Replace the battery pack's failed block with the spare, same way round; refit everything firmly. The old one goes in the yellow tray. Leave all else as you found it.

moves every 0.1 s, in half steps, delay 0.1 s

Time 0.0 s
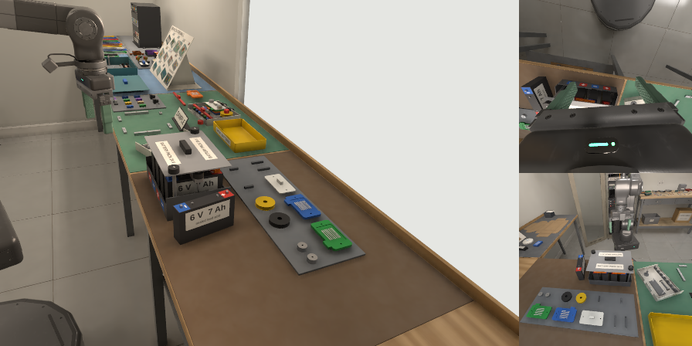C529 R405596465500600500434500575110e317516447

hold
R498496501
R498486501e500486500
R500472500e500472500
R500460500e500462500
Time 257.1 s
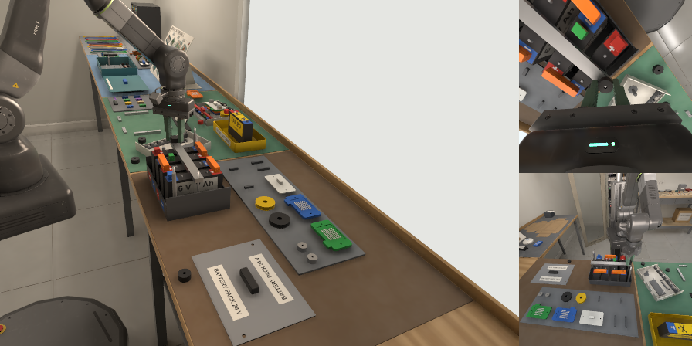C529 R444620501500600500407500536027e389490480

R499502503500620500500
R500502500500620500500
R500502500502622499500
R500502500502622499500
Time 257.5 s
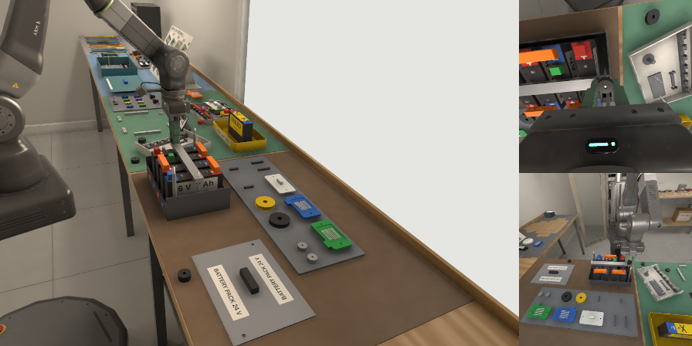C529 R444620502500600500468500595027e389490480

R500502500500622500500
R500502500500622500500
R500502500499622498500
R500502500500622500500
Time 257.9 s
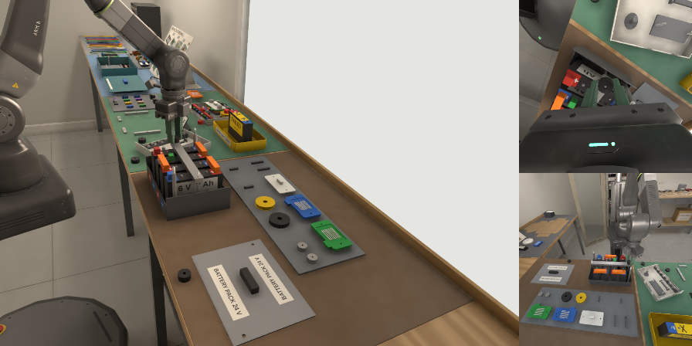C529 R444620502500600500554500584027e389490480

R500502500502622499500
R500502500500622500500
R500502500500622500500
R498502501499622498500
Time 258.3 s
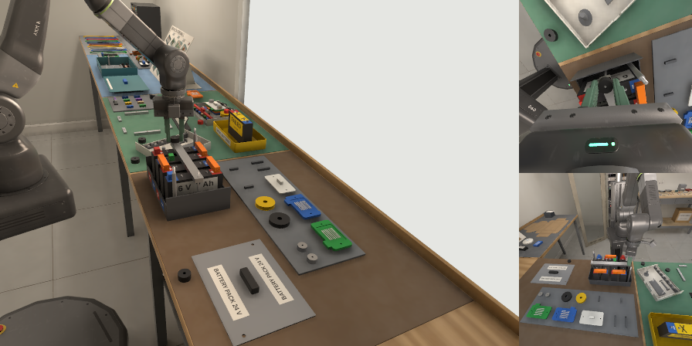C529 R444620502500600500599500511027e389490480

R498502501500614500500
R498502501500572500500
R498502501499528498500
hold
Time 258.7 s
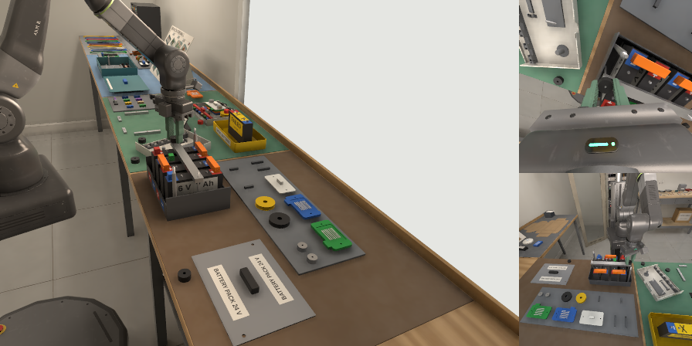C529 R444620502500600500581500441027e389490480

hold
R498502501500500500510
hold
hold
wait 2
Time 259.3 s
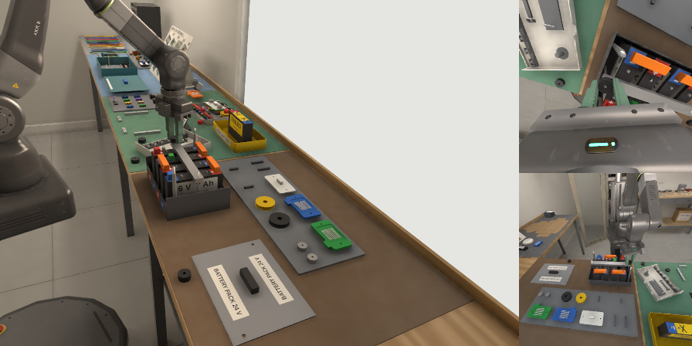C529 R444620502500600500579500439028e389490480

hold
R499498498500492500500
R499498498500450500500
R499498498500406500500
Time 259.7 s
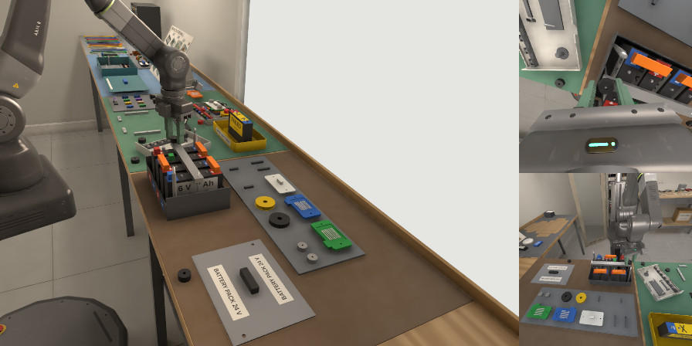C529 R444620502500600500581500441037e389490481

R497498499500384500500
R497498499500380500500
R497500499502380499500
R497500499500380500500
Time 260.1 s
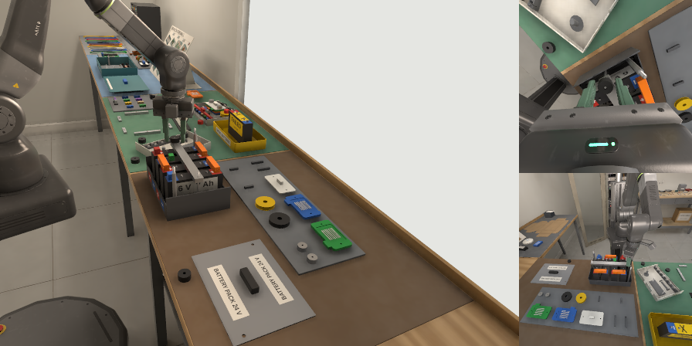C529 R444620502500600499599500514037e389490480

R499498498500380500500
R500498500500380500500
R500498500500380500500
R498498501500380500500
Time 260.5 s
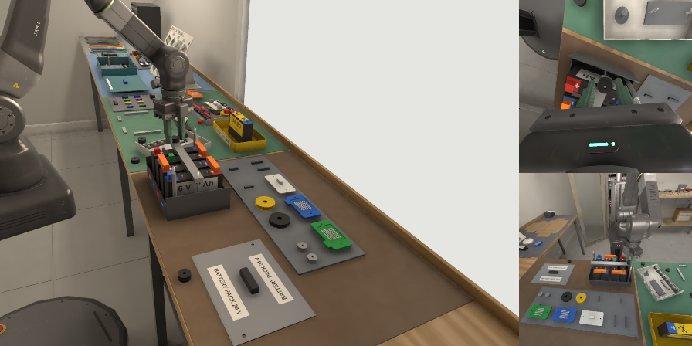C529 R444620502500600500552500586037e389490480

R497498499500380500500
R497498499500380500500
R497498499500380500500
R497500499500380500500
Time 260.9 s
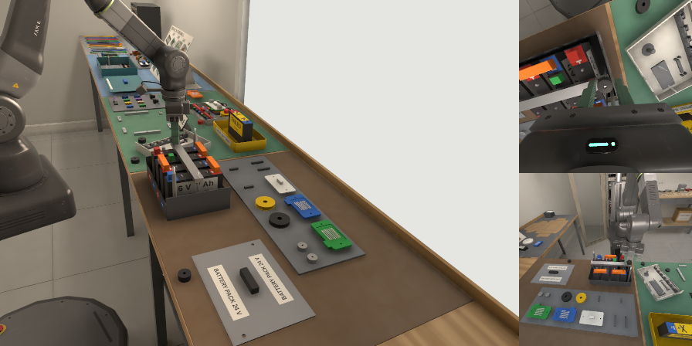C529 R444620502500600500466500594037e389490480

R499500498499380498500
R499498498499378498500
R497498499500378500500
R498498501500380500500
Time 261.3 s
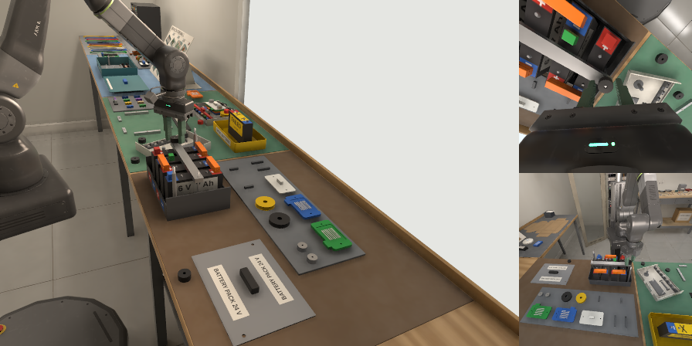C529 R444620502500600500406500533037e389490480

R500498500500380500500
R497498499500380500500
R497500499499380498500
R497500499499380498500
